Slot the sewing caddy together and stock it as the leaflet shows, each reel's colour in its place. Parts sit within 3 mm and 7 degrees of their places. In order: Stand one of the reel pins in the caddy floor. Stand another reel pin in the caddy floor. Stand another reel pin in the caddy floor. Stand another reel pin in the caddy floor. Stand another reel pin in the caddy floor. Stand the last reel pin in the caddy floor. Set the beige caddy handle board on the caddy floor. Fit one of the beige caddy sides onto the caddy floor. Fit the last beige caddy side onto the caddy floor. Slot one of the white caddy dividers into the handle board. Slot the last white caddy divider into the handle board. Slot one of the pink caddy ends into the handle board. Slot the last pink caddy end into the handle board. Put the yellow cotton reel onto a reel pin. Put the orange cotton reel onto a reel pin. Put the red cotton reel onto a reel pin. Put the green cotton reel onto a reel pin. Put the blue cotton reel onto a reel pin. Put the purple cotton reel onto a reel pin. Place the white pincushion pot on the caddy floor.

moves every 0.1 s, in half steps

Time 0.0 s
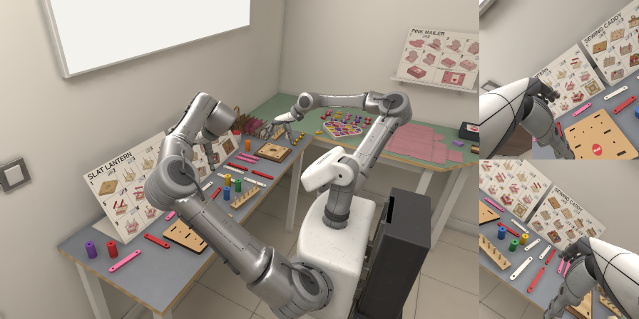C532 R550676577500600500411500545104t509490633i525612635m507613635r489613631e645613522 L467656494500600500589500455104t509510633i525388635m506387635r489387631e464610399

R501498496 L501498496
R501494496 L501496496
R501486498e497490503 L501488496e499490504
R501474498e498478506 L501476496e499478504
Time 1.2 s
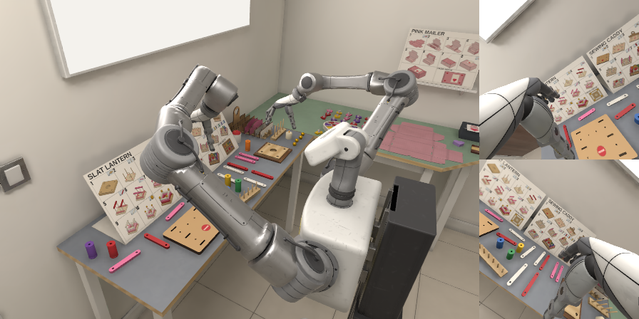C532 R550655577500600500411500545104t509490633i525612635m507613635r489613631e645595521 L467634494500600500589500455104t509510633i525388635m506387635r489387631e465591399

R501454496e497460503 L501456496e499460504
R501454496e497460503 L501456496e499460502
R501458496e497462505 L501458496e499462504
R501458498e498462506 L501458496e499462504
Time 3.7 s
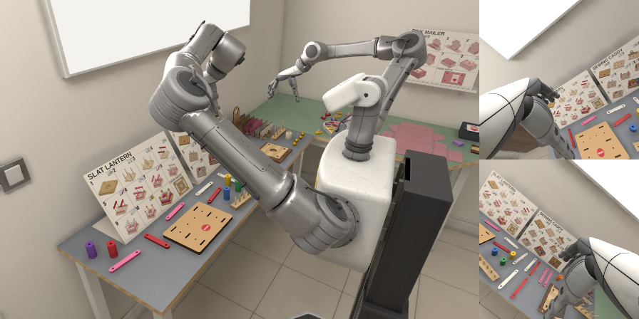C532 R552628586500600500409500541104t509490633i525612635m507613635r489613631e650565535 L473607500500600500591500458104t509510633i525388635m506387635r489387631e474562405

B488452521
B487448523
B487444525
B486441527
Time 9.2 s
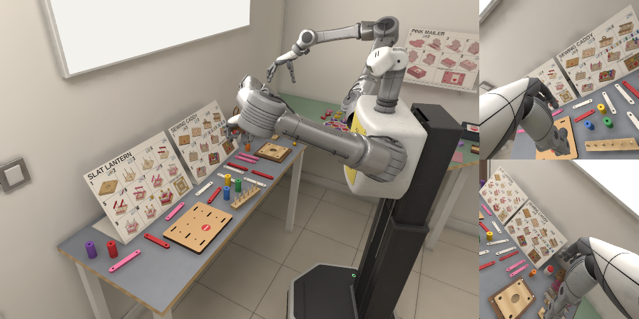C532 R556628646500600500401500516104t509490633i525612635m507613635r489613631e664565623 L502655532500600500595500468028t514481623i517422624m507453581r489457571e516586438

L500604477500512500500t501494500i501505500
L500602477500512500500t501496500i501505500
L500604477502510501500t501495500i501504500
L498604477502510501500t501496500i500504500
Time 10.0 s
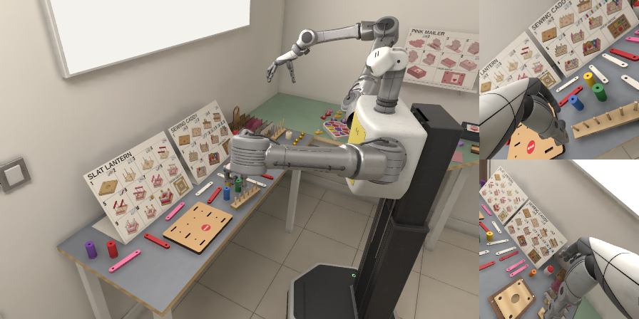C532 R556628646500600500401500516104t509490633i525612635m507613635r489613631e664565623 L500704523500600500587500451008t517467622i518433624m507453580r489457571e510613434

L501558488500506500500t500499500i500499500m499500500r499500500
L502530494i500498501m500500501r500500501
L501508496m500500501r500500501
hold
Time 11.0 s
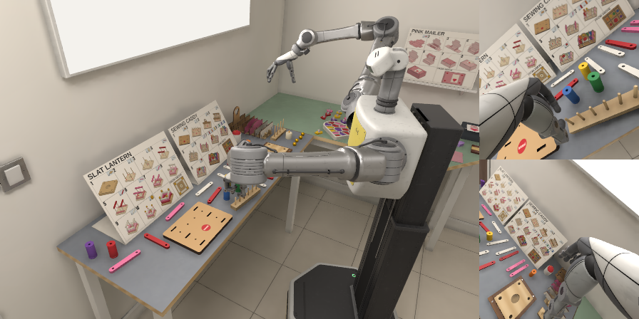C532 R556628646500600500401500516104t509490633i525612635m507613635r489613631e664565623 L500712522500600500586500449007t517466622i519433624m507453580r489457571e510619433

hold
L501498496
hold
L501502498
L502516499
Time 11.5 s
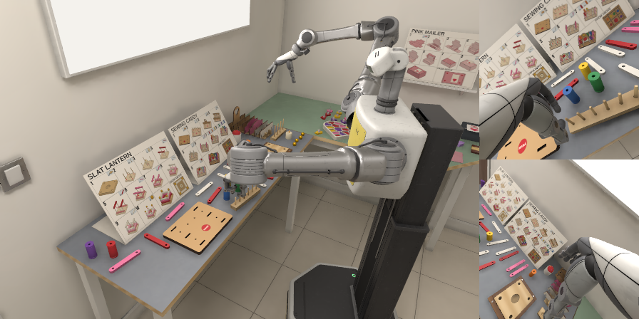C532 R556628646500600500401500516104t509490633i525612635m507613635r489613631e664565623 L500713522500600500586500449007t517466622i519433624m507453580r489457571e510619433

L502532499
L501536498502500501500
L501532498
L502518499
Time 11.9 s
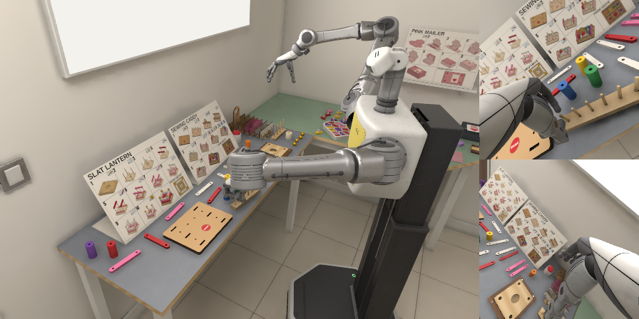C532 R556628646500600500401500516104t509490633i525612635m507613635r489613631e664565623 L500719522500600500586500449007t517466622i519433624m507453580r489457571e509624434

L502504499
hold
hold
Lt500497500i500504500
Lt500496500i500505500
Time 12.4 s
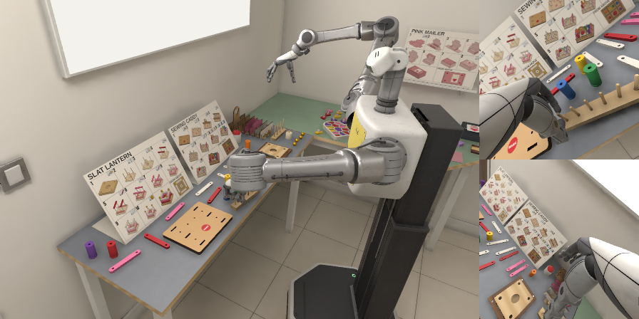C532 R556628646500600500401500516104t509490633i525612635m507613635r489613631e664565623 L500721522500600500586500449004t517464622i519435624m507453580r489457571e509625434

Lt501496501i501505500
Lt501496501i501506500
Lt501495500i501506500
Lt501494500i500506500
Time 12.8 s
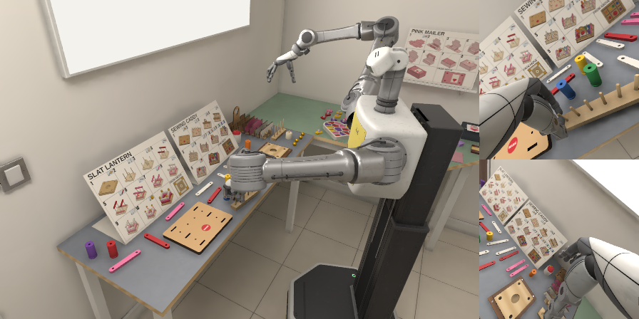C532 R556628646500600500401500516104t509490633i525612635m507613635r489613631e664565623 L500721522500600500586500449000t518460623i520441625m507453580r489457571e509625434

L502490499t500497499i500502499
L502474499t501495497i501505496m500500498r500500498
L501454498t501492496i502508494m500500496r500500497
L501436498t500492496r500500497
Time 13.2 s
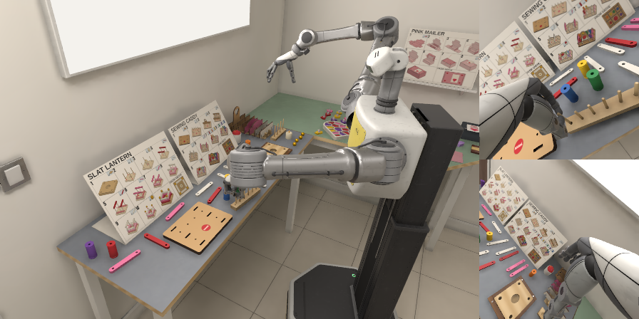C532 R556628646500600500401500516104t509490633i525612635m507613635r489613631e664565623 L500714522500600500586500449000t518459622i520442623m507453577r489457569e509621433

L502436499t501492497m500500497r500500497
L502444499t500492498m500500497r500500497e503454495
L501462496t500493498m500500497r500500497
L501484496t500493498m500500497r500499497
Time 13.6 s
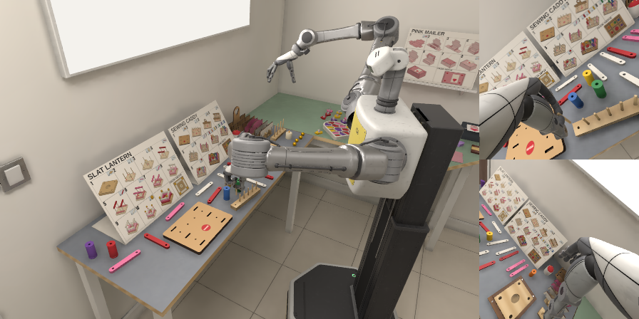C532 R556628646500600500401500516104t509490633i525612635m507613635r489613631e664565623 L500704522500600500586500449000t518459622i520442623m507453573r489456565e510612432

L501496498t500493497m500500497r500499497
hold
Lt500493498m500500497r500499497
Lr499501501
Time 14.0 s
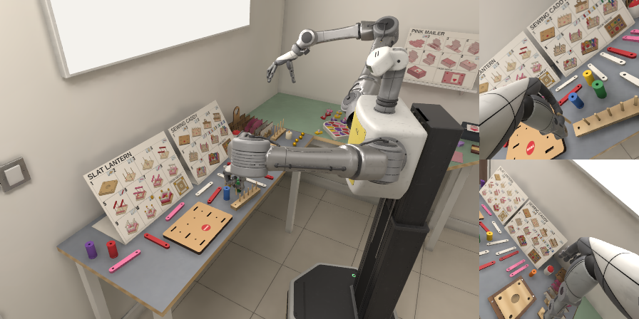C532 R556628646500600500401500516104t509490633i525612635m507613635r489613631e664565623 L500704522500600500586500449000t518459622i520442623m507453570r489455562e510612432

hold
hold
Lr500501502
hold
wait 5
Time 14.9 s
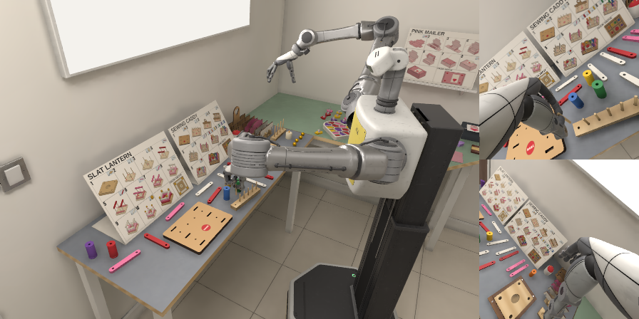C532 R556628646500600500401500516104t509490633i525612635m507613635r489613631e664565623 L500704522500600500586500449000t518459622i520442623m507453569r488457565e510612432

L482500491
L459504485
L440508478501502502500
L424510474
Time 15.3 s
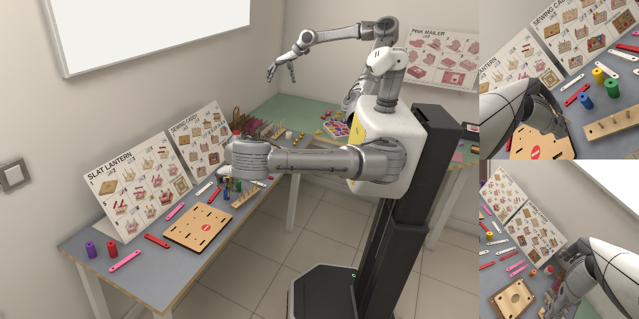C532 R556628646500600500401500516104t509490633i525612635m507613635r489613631e664565623 L490705519499600500586501448000t518459622i520442623m507453569r488457565e511612429

L416512472503500503500
L416516472
L421520471503500503500
L427522472503500505500
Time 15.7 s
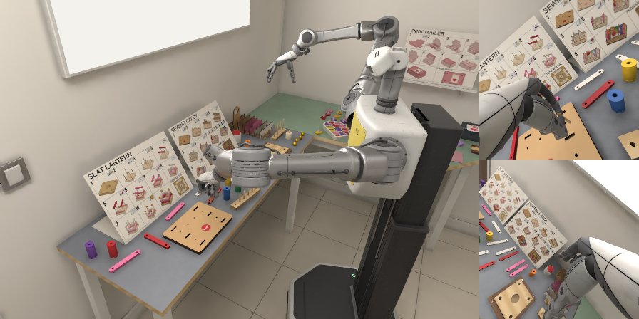C532 R556628646500600500401500516104t509490633i525612635m507613635r489613631e664565623 L471709513498600502586503448000t518459622i520442623m507453569r488457565e511615425

L445524479
L466524487
L485514494501500502500
hold
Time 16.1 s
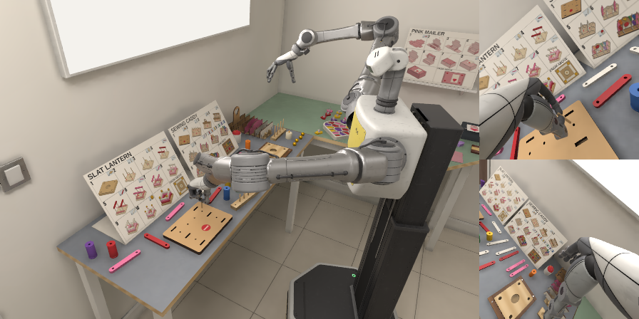C532 R556628646500600500401500516104t509490633i525612635m507613635r489613631e664565623 L464714511497600503586504449000t518459622i520442623m507453569r488457565e511619425

hold
hold
hold
hold
L501512498
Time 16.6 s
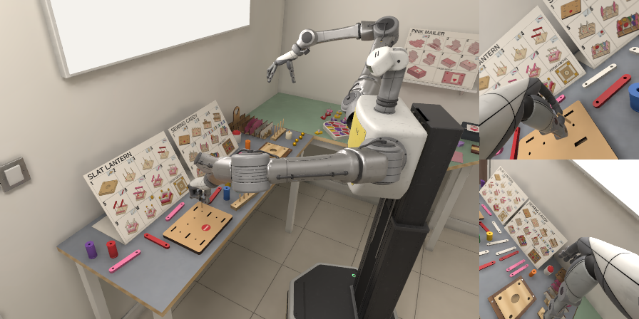C532 R556628646500600500401500516104t509490633i525612635m507613635r489613631e664565623 L465714511496600503586504449000t518459622i520442623m507453569r488457565e511619425

L501524498
L502524499
L502516499
hold
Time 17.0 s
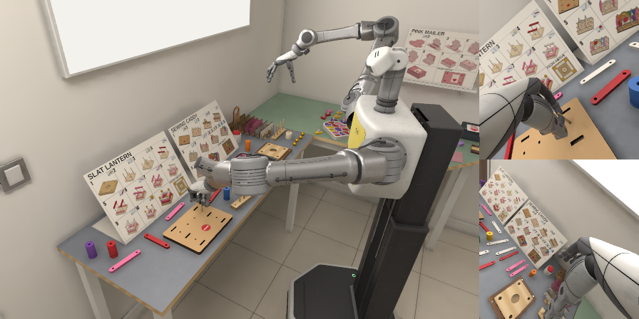C532 R556628646500600500401500516104t509490633i525612635m507613635r489613631e664565623 L464718511497600503586504448000t518459622i520442623m507453569r488457565e511623426

L501500496
hold
hold
L502508499
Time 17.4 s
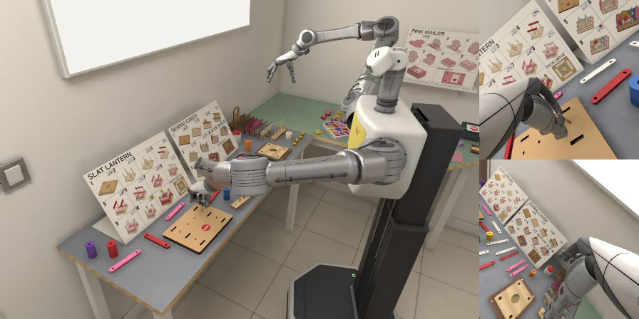C532 R556628646500600500401500516104t509490633i525612635m507613635r489613631e664565623 L464719511496600503586504449000t518459622i520442623m507453569r488457565e511623426

L502514499
L502510499
hold
hold
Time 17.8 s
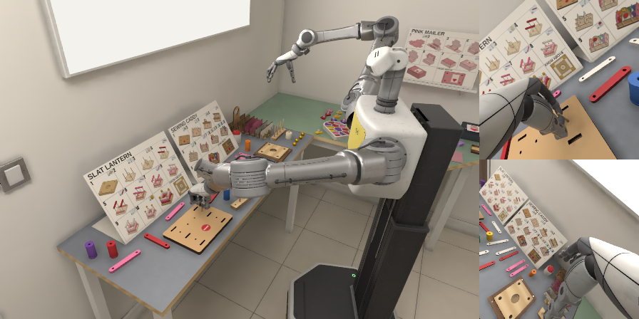C532 R556628646500600500401500516104t509490633i525612635m507613635r489613631e664565623 L464721511497600503586504449000t518459622i520442623m507453569r488457565e511624426

hold
Lt501497499i501504498r500501500
Lt500499500i500501500r500500501
Lt500501500i500499500r500499500
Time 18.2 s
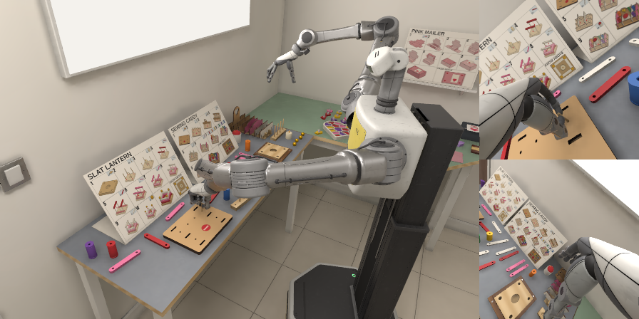C532 R556628646500600500401500516104t509490633i525612635m507613635r489613631e664565623 L464721511496600503586504449000t518459622i521441624m507453569r488458566e511624426

Lr500499500
Lt500501499i500499499
Lt500501500
Lt499505500i499495500m500500501
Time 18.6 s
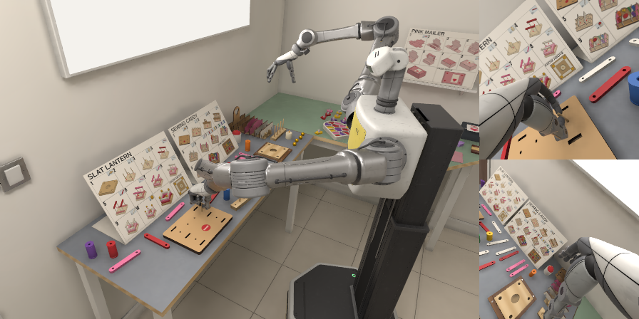C532 R556628646500600500401500516104t509490633i525612635m507613635r489613631e664565623 L464721511496600503586504449000t518461622i520440623m507453569r488457565e511624426

Lt499506500i499494500m500500505r501500503
Lt499504500m500500507r501500504
Lt500501500i499498500m500500507r501500504
Lm500500505r500500503
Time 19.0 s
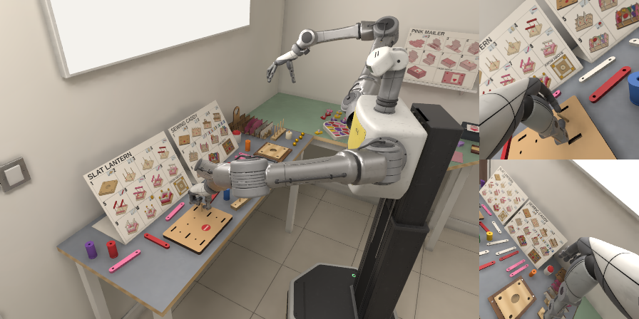C532 R556628646500600500401500516104t509490633i525612635m507613635r489613631e664565623 L464721511496600503586504449006t517466622i519434623m507453576r489457569e510624426

Lm500500504
hold
hold
hold
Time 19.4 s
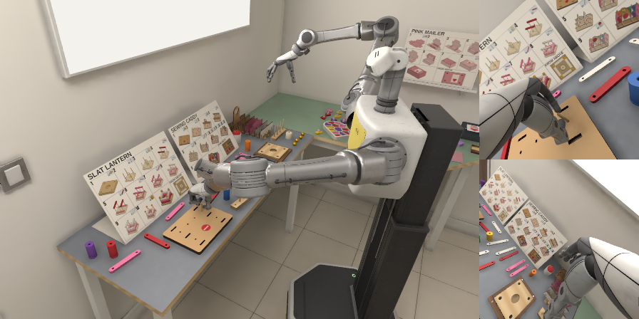C532 R556628646500600500401500516104t509490633i525612635m507613635r489613631e664565623 L464721511496600503586504449006t517466622i519433623m507453580r489457571e510624426

hold
L503478497
L504458499
L521454506
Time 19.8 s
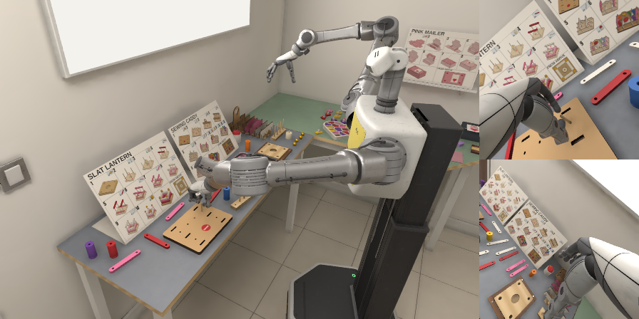C532 R556628646500600500401500516104t509490633i525612635m507613635r489613631e664565623 L465717511496600503586505449006t517466622i519433623m507453580r489457571e511621425

L543464516
L566472526499500498500e498476516
L586478535
L595484540497500497500
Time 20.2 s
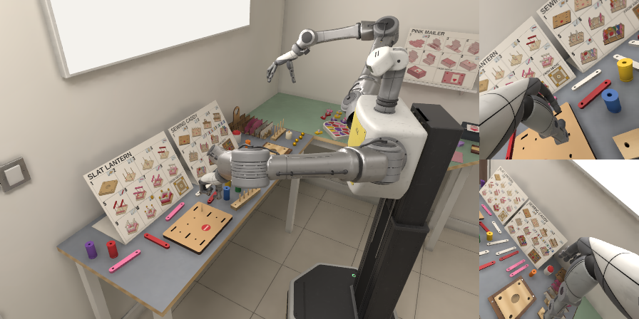C532 R556628646500600500401500516104t509490633i525612635m507613635r489613631e664565623 L478710517497600502586504449006t517466622i519433623m507453580r489457571e511616427

L599492539
L598500536499500498500
L590504536499500496500
L569514527
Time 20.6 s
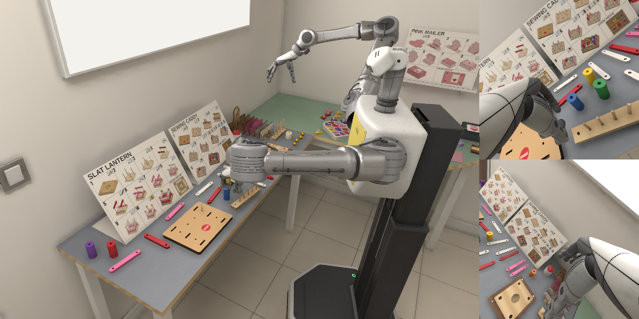C532 R556628646500600500401500516104t509490633i525612635m507613635r489613631e664565623 L498710525499600501586501449006t517466622i519433623m507453580r489457571e509618435

L549518517499500498500
L527512509
L508504502
hold
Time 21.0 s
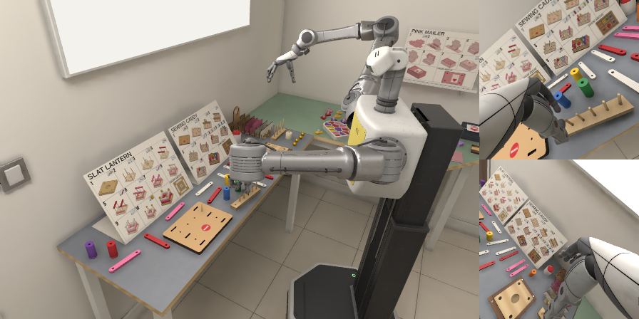C532 R556628646500600500401500516104t509490633i525612635m507613635r489613631e664565623 L505713528500600500586500449006t517466622i519433623m507453580r489457571e509620439

hold
L501514496
L501532496
L501538498
